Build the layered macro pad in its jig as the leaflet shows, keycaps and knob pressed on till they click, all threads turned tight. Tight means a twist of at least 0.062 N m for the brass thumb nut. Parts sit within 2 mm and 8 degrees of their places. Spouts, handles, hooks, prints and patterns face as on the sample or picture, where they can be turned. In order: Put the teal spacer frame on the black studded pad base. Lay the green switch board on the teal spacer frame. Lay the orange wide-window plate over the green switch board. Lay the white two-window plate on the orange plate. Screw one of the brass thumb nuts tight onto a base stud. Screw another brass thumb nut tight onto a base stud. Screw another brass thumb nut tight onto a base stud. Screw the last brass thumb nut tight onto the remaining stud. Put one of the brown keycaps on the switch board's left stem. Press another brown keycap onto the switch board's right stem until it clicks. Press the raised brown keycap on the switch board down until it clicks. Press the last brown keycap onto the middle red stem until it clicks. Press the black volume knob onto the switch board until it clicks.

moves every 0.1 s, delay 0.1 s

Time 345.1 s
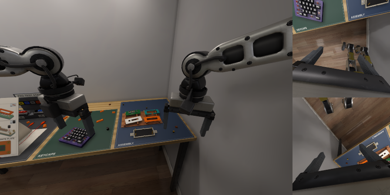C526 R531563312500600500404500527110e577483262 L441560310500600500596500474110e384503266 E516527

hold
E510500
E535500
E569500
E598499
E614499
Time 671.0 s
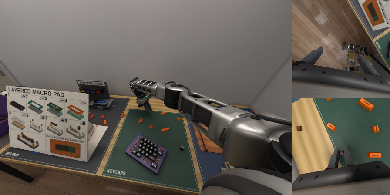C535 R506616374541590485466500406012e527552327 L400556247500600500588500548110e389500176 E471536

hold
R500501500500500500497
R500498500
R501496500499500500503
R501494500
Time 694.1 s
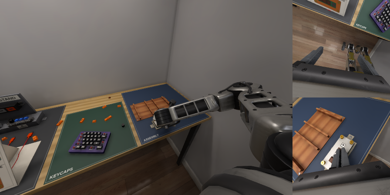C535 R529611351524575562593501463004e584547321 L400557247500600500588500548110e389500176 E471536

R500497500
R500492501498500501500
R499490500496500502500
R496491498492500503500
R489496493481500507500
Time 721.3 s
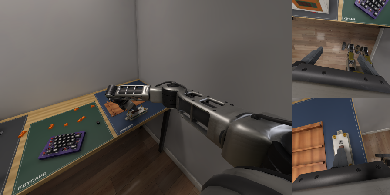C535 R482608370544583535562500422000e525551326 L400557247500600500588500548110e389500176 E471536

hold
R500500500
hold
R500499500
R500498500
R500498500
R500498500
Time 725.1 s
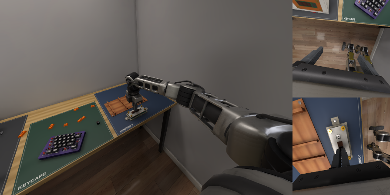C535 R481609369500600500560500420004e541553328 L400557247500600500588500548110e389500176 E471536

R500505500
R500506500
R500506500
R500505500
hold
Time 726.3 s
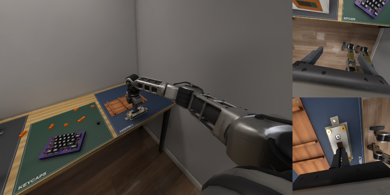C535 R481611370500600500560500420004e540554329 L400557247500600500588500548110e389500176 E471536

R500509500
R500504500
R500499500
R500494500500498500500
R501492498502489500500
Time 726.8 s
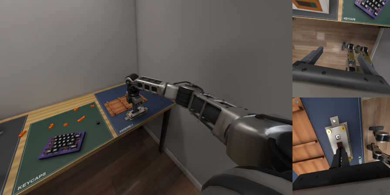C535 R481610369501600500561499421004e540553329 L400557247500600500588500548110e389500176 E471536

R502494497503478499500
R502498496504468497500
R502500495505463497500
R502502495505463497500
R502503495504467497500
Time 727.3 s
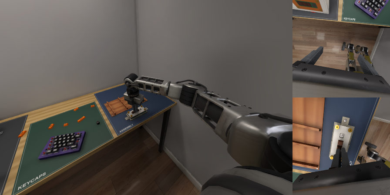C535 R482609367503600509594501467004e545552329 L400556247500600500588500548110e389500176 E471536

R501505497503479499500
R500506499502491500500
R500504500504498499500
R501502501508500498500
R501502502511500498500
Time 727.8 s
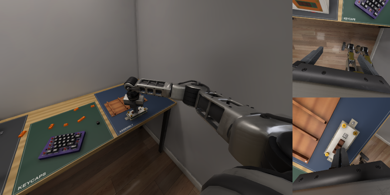C535 R482610366503598518599500486004e548552329 L400557247500600500588500548110e389500176 E471536

R501502503511500499500
R501502503511501499500
R501502504511501498500
R501501504511501498500
R501501505511501499500
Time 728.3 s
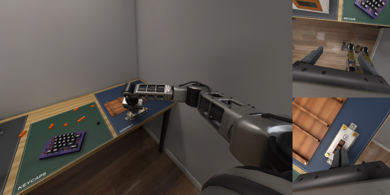C535 R482610366506592538599499487004e549552329 L400557247500600500588500548110e389500176 E471536

R501501505511501499500
R501501505511501499500
R501500506512501498500
R501500506512501498500
R502500506512501499500
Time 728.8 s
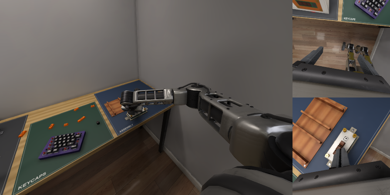C535 R482610367508583555599499487004e549554329 L400557247500600500588500548110e389500176 E471536

R502500506511501499500
R502501506507502499500
R501502506
R501503506
R502504506
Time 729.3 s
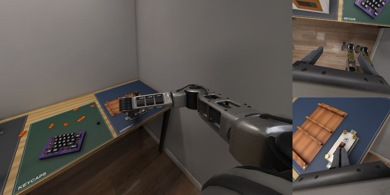C535 R482610367509577563599499487004e548554329 L400557247500600500588500548110e389500176 E471536

R502505506
R502507506501501500500
R502509506
R502511506
R502511506
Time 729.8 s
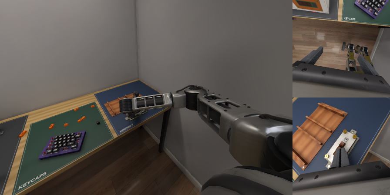C535 R482611367508577564599500487003e548555329 L400557247500600500588500548110e389500176 E471536

hold
hold
R501506503
R501501500
R500497500498501500500
R500495500494501501500
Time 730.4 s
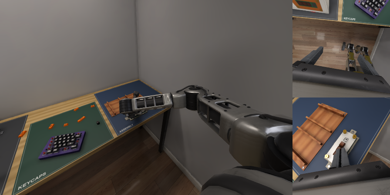C535 R483610366509577564599500486004e549555328 L400557247500600500588500548110e389500176 E471536

R500498501486500502500
R501501501478500503500
R502500500474501504500
R501500500474501504500
R500501499481500503500
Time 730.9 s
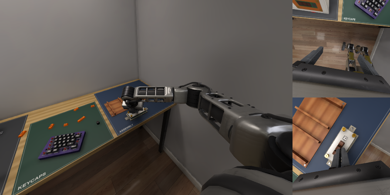C535 R483610366505594534599499486004e549552329 L400556247500600500588500548110e389500176 E471536

R500503499490500502500
R500503500500500500500
R500502501506500499500
R500501501509500499500
R501501502510500499500
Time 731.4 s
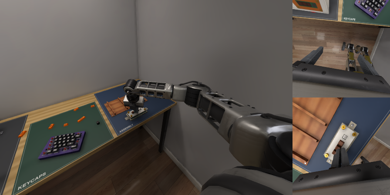C535 R483610366504596527599500486004e549553329 L400557247500600500588500548110e389500176 E471536

R501501502509500498500
R501501503509500498500
R501501503510500499500
R501500504510500499500
R501500504509501498500
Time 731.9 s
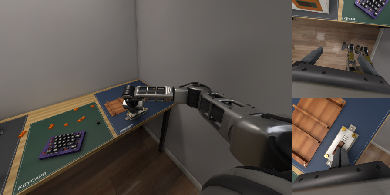C535 R483610367506590544599500486004e550553329 L400557247500600500588500548110e389500176 E471536

R501500504509501498500
R501500504510500499500
R501500504510500499500
R501500504510501499500
R501500504509501498500
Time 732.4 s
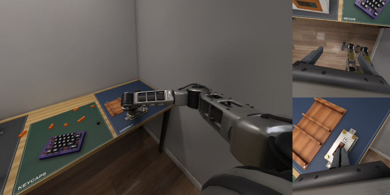C535 R483610367508581558599500486004e550554329 L400557247500600500588500548110e389500176 E471536

R501500504506500499500
R501501504
R501502504
hold
R501503503
R501504503
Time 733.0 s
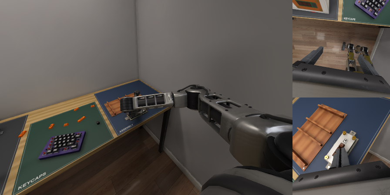C535 R483610367509577563599500487004e549555328 L400557247500600500588500548110e389500176 E471536

hold
hold
hold
R500496503e499494502
R499488502
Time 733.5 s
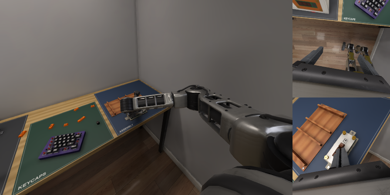C535 R483609367509577563599500486004e549554329 L400557247500600500588500548110e389500176 E471536

R493482499499498500500
R484480493498495500524
R464488489496490500500
R446498486494486500500
R438504483492483500500
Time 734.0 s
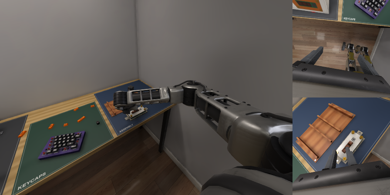C535 R469603363500580559600500500028e540551329 L400556247500600500588500548110e389500176 E471536

R438505482492482500500
R438504482493482499500
R438504482493482499500
R442504484493484499500
R450503486494486499500
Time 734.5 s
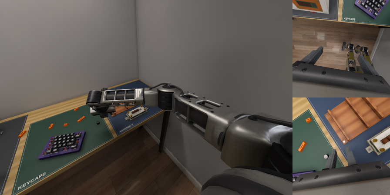C535 R436606354485588545595500532028e515551322 L400556247500600500588500548110e389500176 E471536

R464502489496489499500
R478501493498493499500
R490501498
hold
hold
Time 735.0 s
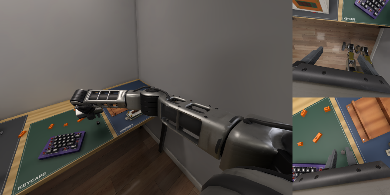C535 R424606350482590539590500543028e505550316 L400556247500600500588500548110e389500176 E471536

hold
R500500500
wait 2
R501508500500500500496
R501516501
R500519501
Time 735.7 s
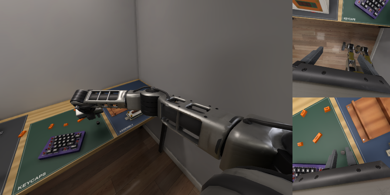C535 R425608350482590539591500542024e505552316 L400556247500600500588500548110e389500176 E471536

R500516501
R500513499
R500510500
R500506500
hold
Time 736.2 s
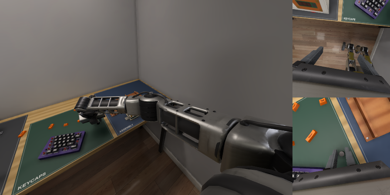C535 R425616351482590539591500542024e504555314 L400556247500600500588500548110e389500176 E471536

hold
R500500500500500500486
hold
hold
hold
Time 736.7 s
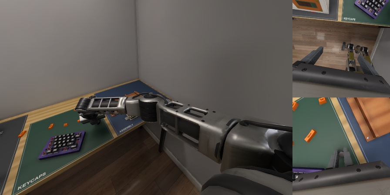C535 R425616351482590539591500543015e504555314 L400556247500600500588500548110e389500176 E471536

hold
R500500500500500500490
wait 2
R500492500
R500484500
R501476501
R506473503500503500500
R524478510500515500500
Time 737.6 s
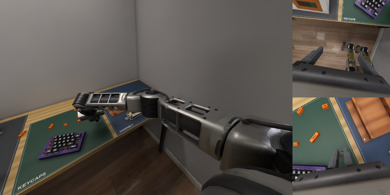C535 R426607351482590540591500541015e506551317 L400556247500600500588500548110e389500176 E471536

R542487518500526500500
R555493523500534500500
R561495525500538500500
R564496525500539500500
R564497525500539500500
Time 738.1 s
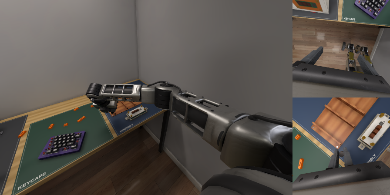C535 R455602363508590543598501480015e521549325 L400556247500600500588500548110e389500176 E471536

R562499526499540499500
R559501527499539499500
R551505527500535499500
R541508524500529500500
R524510515500517500500
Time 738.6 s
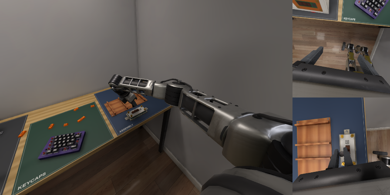C535 R484604377533590527564500423015e529550327 L400556247500600500588500548110e389500175 E471536

R508509505
R500505500501500500500
R499502500
hold
hold
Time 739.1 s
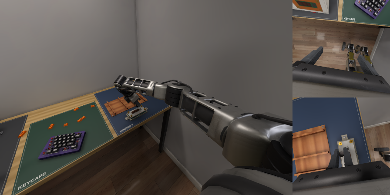C535 R486606379534590526560500420015e529551327 L400556247500600500588500548110e389500176 E471536

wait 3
R503500499
R507500498
R510501497
R510501496
R509502496
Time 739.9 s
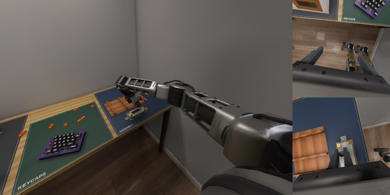C535 R489606378534590527561500420015e534551328 L400556247500600500588500548110e389500176 E471536

R507503498
hold
hold
hold
R500501500
R500503500
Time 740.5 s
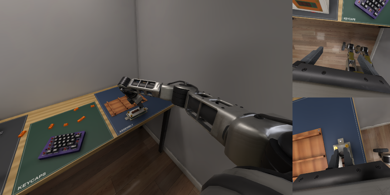C535 R491607377534590526561500420015e536552328 L400556247500600500588500548110e389500176 E471536

R500505500
R500506500
R500507500
R500501500
hold
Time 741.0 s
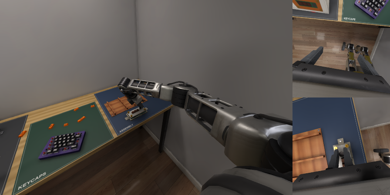C535 R491608377535590527560500420015e535552328 L400557247500600500588500548110e389500176 E471536

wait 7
R500503500
R500504500
R500506500
R500507500
R500501501500500500500
hold
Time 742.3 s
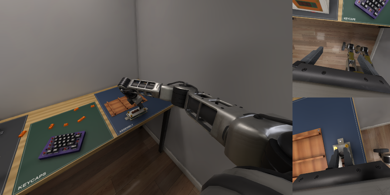C535 R491608377535590527560500420015e535552328 L400556247500600500588500548110e389500176 E471536

hold
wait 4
R500501500
R500500500
R500501500
R500503500
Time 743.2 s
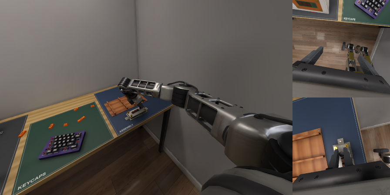C535 R491608377535590527560500420015e536552328 L400556247500600500588500548110e389500176 E471536

R500505500
R500507500
R500508500499500500500
R500501500
R500499501500500500500
hold
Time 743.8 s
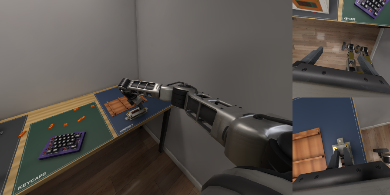C535 R491608376535590526560500420015e535552328 L400557247500600500588500548110e389500175 E471536

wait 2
R500500500
hold
R500499500
hold
R500502501
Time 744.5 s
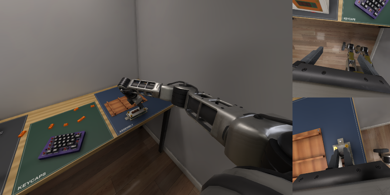C535 R491608377535590527560500420015e536552328 L400556247500600500588500548110e389500176 E471536

R500504501
R500506501
R500507501
R500501501
hold
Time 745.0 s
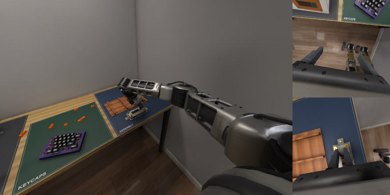C535 R491608377535590526560500420015e535552328 L400557247500600500588500548110e389500176 E471536

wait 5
R500500501
hold
R501501501
R501502501
R501504501500500500500
R500505501
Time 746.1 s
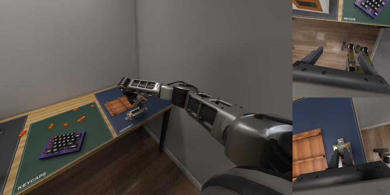C535 R491608377535590526560500420015e535552328 L400556247500600500588500548110e389500176 E471536

R500507501
R500508501
R500501501
hold
hold
